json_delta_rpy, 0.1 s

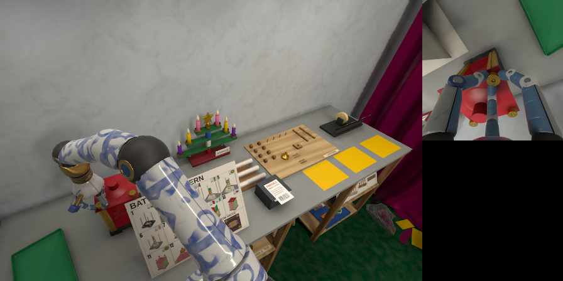R 571 281 200, 0 0 -100, 82 57 0, 18, tips 0 -17 147, 16 10 146, -14 7 146. Base. Camera 17 113 856, 68 -34 -65, -45 -89 0

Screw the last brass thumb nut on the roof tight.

{"arm": {"position": {"x": -0.6, "y": 0.0, "z": 0.0}, "rotation": {"roll": 0.0, "pitch": 0.0, "yaw": -12.1}, "grip": 0.02}}
